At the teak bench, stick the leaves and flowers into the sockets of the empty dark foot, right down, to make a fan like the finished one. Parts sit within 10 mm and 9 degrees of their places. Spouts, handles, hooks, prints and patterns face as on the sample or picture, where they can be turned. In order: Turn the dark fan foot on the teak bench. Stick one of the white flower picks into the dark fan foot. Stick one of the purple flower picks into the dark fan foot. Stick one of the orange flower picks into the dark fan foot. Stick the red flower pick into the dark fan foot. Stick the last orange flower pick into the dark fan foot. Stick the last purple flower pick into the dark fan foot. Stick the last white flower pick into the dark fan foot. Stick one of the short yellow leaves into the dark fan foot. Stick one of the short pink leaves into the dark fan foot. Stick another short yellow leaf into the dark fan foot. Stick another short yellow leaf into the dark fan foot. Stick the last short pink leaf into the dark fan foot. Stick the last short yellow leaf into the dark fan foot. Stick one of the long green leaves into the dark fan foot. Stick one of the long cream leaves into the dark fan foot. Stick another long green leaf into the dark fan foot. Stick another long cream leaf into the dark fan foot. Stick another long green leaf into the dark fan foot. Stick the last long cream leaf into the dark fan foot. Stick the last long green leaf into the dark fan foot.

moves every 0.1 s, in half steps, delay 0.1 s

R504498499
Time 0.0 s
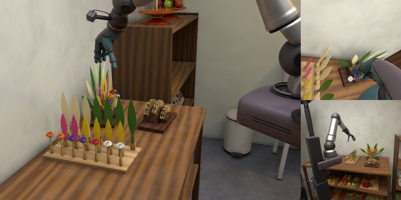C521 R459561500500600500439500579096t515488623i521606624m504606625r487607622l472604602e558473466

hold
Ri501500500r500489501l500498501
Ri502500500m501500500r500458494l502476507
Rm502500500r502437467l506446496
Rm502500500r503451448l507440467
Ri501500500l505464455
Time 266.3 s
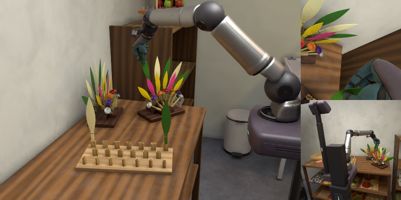C521 R490584599523597511429509570000t517543623i521556623m502553620r490540567l478539560e548523502

R512536506
R512540506
R513540505
R515540507
R512530506e491512501
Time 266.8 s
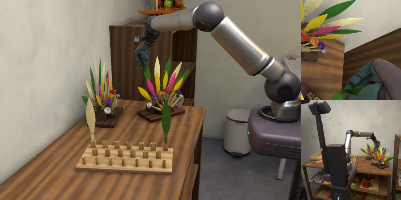C521 R492592600523597511429509570000t517543623i521556623m503553620r490540567l478539560e548524503

hold
hold
hold
hold
R504500499t499502499i500494498m501497499
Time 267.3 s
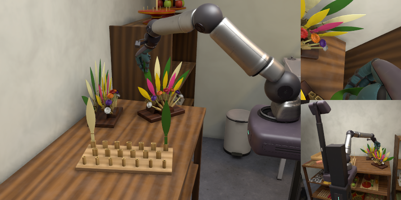C521 R493595600522597511429508570000t517543623i521556623m503553620r490540567l478539560e547525503

R502492499t499500500i500499500m500499500
R497476495t500499500i500502500m499502500
R491456491t500498499i500505500m499504500
R486432488t500497499i500505500m499505500
R482420486i500503500m500502500
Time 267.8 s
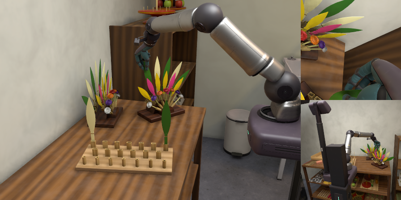C521 R492591600523597511429509570003t516540623i521559623m502556620r490540567l478539560e547524502

R483424487t500492501i501501501m501502502
R486440490t499492501i502501501m503504503
R494464495i502502501m502505503
R498482497t499496501i502502501m503505502
Ri501502501m502503502
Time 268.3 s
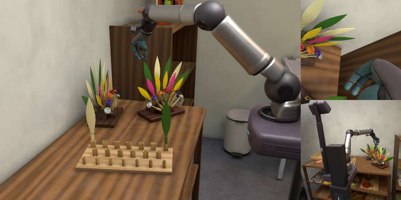C521 R489578598523597511429509570017t515531624i523563624m504562624r490540567l478539560e549522502

hold
hold
Rm500501500
B503503500
B511512500
B523523500
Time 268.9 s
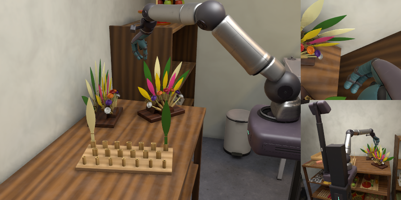C521 R489578597523597511429509570021t515529624i523564625m506565625r490540567l478539560e549522502

B531531500
B531532500
B523524500
B511511499
hold
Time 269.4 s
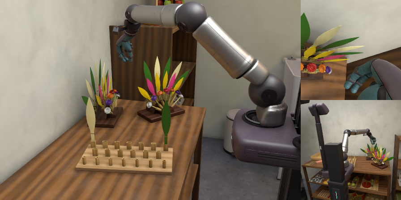C521 R470578588523597511429509570021t515529624i523564625m506565625r490540567l478539560e532522493

hold
hold
hold
hold
hold
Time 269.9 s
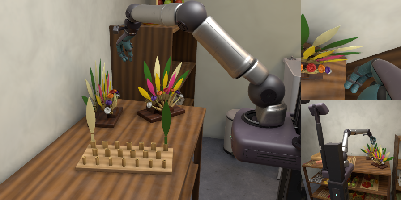C521 R472578588523597511429509570021t515529624i523564625m506565625r490540567l478539560e531522493

hold
R498500487
R490500473500502500500
R479502446500508503500
R471504425501516504500
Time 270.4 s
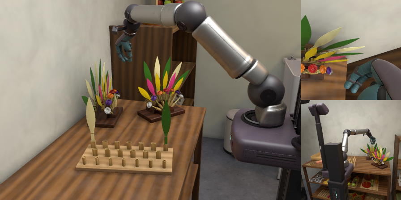C521 R471578587523597511429509570021t515529624i523564625m506565625r490540567l478539560e531522491

R464510405500526507500
R459512394500534510500
R457514388501540512500e476528404
R456514387501544512500
R456514384500544514500
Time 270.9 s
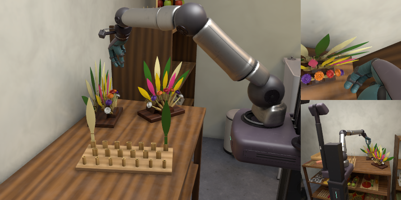C521 R462581566518598506445505584021t515529624i523564625m506565625r490540567l478539560e527525472

R457514385499546513500
R459514387499544513500
R457514388501544512500
R456514387500544514500
R455514385500544514500e482556444
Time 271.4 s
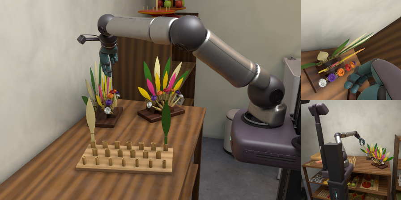C521 R453583544511599502471501596021t515529624i523564625m506565625r490540567l478539560e525532459

R456514387499544513500
R457516388499544513500
R460518396500538510500
R465520407500528507500
R474524430499516506500
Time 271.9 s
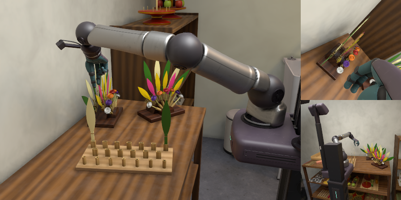C521 R443587520502600501502499600021t515529624i523564625m506565625r490540567l478539560e522542449

R483524453500508503500
R494516477498504501500
hold
hold
hold
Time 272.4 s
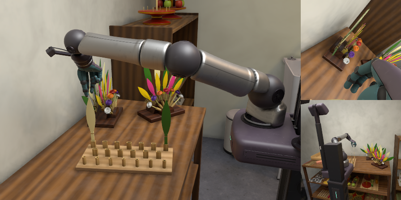C521 R439591510500600501510499600021t515529624i523564625m506565625r490540567l478539560e520547447

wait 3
R502498503
hold
hold
R504522502
R504548502
R504574499e493534480
R503582500
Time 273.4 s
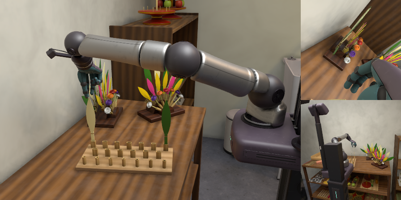C521 R439596510500600500510500600021t515529624i523564625m506565625r490540567l478539560e520549446

R503574500
R504556502
R504532502
hold
R503504500
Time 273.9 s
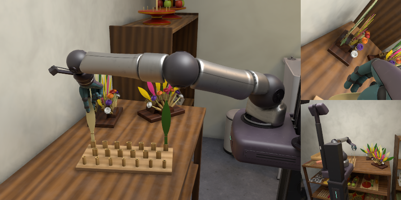C521 R439608510500600500510500600021t515529624i523564625m506565625r490540567l478539560e519553443

hold
hold
hold
Rt501514499i498492498m498492498
Rm498490496
Rt502515497i498492498m499491496
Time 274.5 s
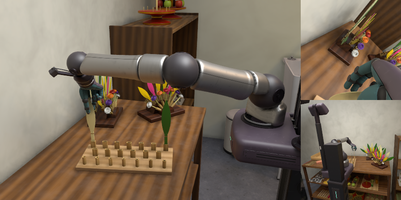C521 R439609510500600500509500600016t515532624i523562625m505563625r490540567l478539560e519554443

Ri499492498m500492496
Rt502509497i499492498m501492497
Rt502514495i499491497m501492497
Rt502519492i499490496m501492496
Rt502523490m500491495
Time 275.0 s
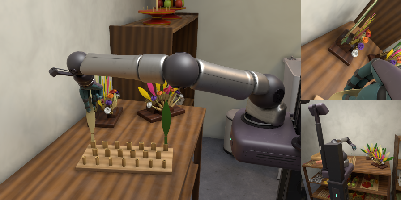C521 R439609510500600500509500600000t517541624i521554623m505553622r490540567l478539560e519554443

Rt502523489
Rt502524488i500490496
hold
hold
R503484500
R503468500
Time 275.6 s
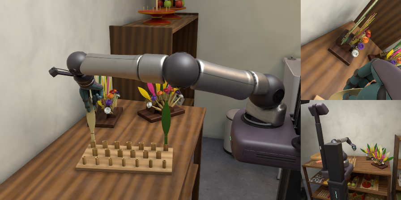C521 R439609510500600500509500600000t517543623i522555624m503554622r490540567l478539560e519554443

R504442502
R503424505
R508410519500498500500
R514406540500494497500
R519412568500486490500e500466544
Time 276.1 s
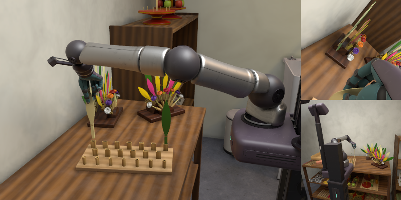C521 R439598511500600500509500600000t517543623i522555624m503553621r490540567l478539560e520549445

R524420591501478484500e494470556
R526432609502470479500
R528442618503466476500
R529448619504462475500
R532452620503462473500
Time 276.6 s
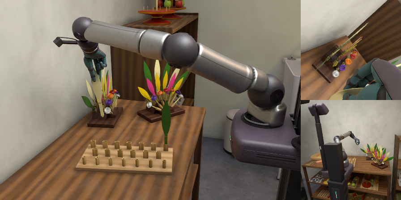C521 R443582529511599502493499600000t517543623i522555624m503553621r490540567l478539560e519541457

R533454619505462472500
R534458616504462475500
R538464615504462475500
R541472613504462475500e501490563
R547484611503462473500e504492556
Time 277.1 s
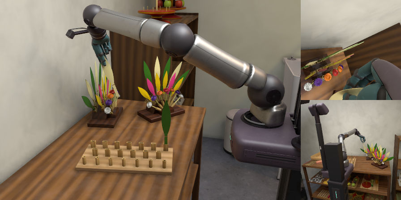C521 R450573553528595510466500594000t517543623i522555624m503553621r490540567l478539560e519537472

R552498610504462475500e505492548
R560520605504462475500
R564540597504464475500
R564558579503470480500
R560564563502480486500
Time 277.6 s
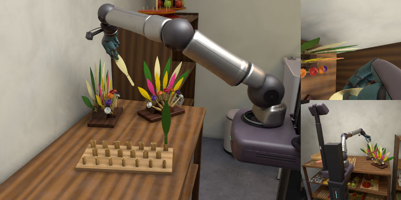C521 R461573576542588522443506582000t517543623i522555624m503553621r490540567l478539560e521534481

R547560542501488492500
R534546527
R519528513
hold
hold
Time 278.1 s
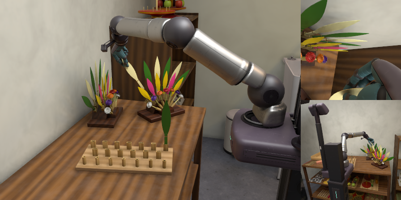C521 R470584585545585527436510576000t517543623i522555624m503553621r490540567l478539560e521533482

R503500500
hold
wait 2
R508508501503498500500
R515518504
R521532509504496499500
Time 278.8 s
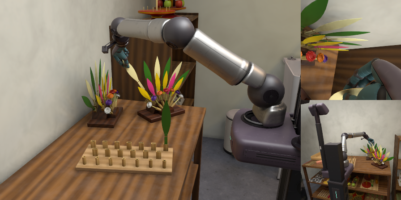C521 R471586586545585528435509576000t517543623i522555624m503553621r490540567l478539560e521534482

R528542515
R529544516
R526540516502498499500
R522534514
R520530510e493510500
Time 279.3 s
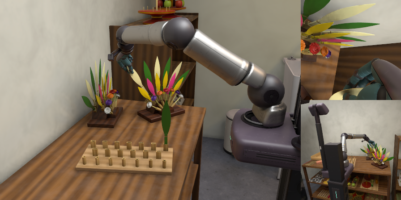C521 R476594589545584530434508575000t517543623i522555624m503553621r490540567l478539560e521534481

R521532512e494510502
R522534514e493510505
R522536514e495510506
R525536514e496510508
R520526510e496508505
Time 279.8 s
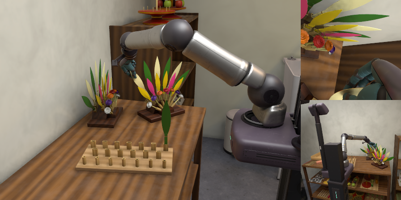C521 R479601591545584531434508574000t517543623i522555624m503553621r490540567l478539560e520536481

hold
hold
hold
R504500502t501518492i499492497m501494498
R500492500t500506498i500497499m500498499
R493478493t500499500i500501500m500501500
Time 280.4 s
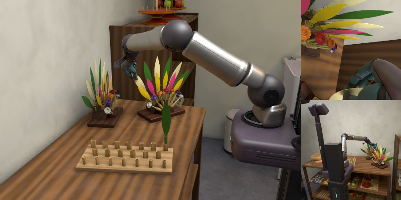C521 R480602591545584531434508575000t517543623i522556624m504554622r490540567l478539560e520536482

R483460483500502503500t500497500i500503500m499503500
R470432465499506506500t500496500i500505500m499505500
R466416446498514511500t499489500i501508501m501509502
R474408423497522517500i501505501m502507503
R489414405497530520500t499493501
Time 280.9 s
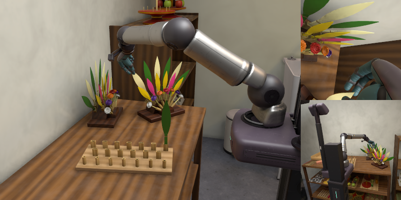C521 R475591585543586528437506578014t516534624i522563625m503562623r490540567l478539560e521534479

R510430387496534522500i501501500m502501501
R529448379495536523500e534474397
R545468374496536525500m501501500
R557484373496536525500
R565498375496536525500
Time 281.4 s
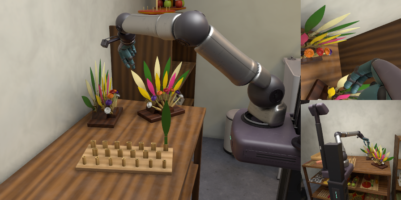C521 R478580561533593517457499590020t516529625i524565625m506564625r490540567l478539560e527528460

R572508377495536523500
R577514381495536523500
R578518383495536523500e571508390
R579520384494536526500e577518391
R579522384496536525500e581526393
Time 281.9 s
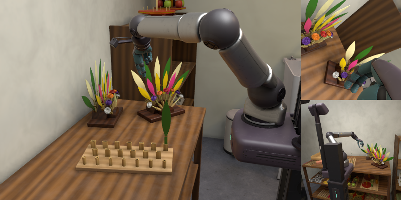C521 R492582535519598507482497598021t516529625i524565625m506565625r490540567l478539560e542525436

R581522383496536525500e589530397
R579522384495536523500e593538399
R574524390494530519500
R566528403495522513500
R549530428497512507500
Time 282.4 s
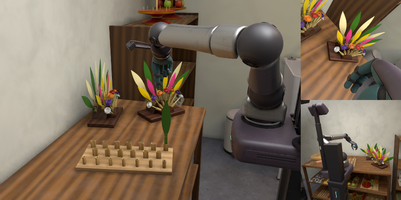C521 R508587509501600501507499600021t516529625i524565625m506565625r490540567l478539560e564533412

R533528454500506503500
R518518477
R509510491
hold
hold
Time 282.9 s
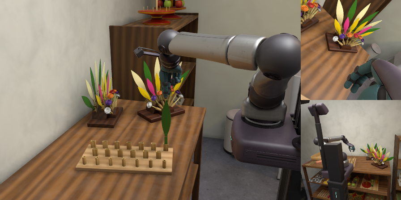C521 R512591503500600501510499599021t516529625i524565625m506565625r490540567l478539560e569536407

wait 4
R501500502
hold
hold
R503524500498500501500
R502548499
R503574500
R503582500
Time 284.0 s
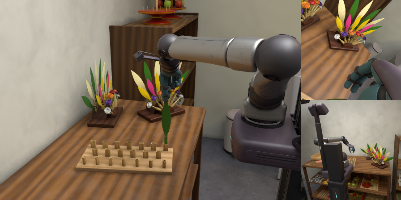C521 R512596502500600500510500599021t516529625i524565625m506565625r490540567l478539560e569537407

R503576500
R503558500
R504534502
hold
R501504502
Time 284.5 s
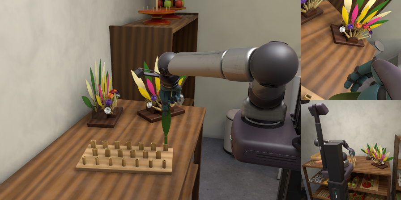C521 R512609502500600500510500599021t516529625i524565625m506565625r490540567l478539560e566541406

hold
hold
hold
Rt501514498i498492498m498491497
hold
Rt501514497i498493498m499492497
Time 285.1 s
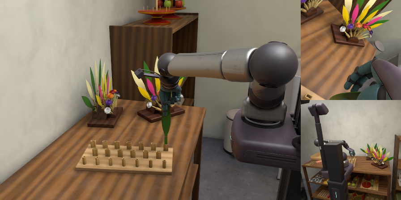C521 R512609502500600500510500599004t516539623i522559623m504558622r490540567l478539560e566541406

Ri499493498m500492497
Rt501509498m500492497
Rt501513496i500494499m500492496
Rt501516495i500494499m501491496
Rt502519492i499493498m501491494
